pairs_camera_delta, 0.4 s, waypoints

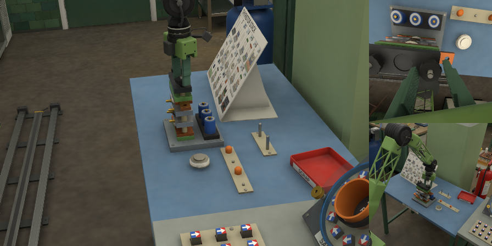R -7 -119 1496, 5 89 46, 49 38 -78, 44. Base. Camera 793, -5 -89 -46

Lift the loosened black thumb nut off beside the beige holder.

position x=-1 y=+0 z=+0 rotation rx=+1.9 ry=+33.5 rz=+17.5 | base forward=+0 left=+0 turn_left=+0.0
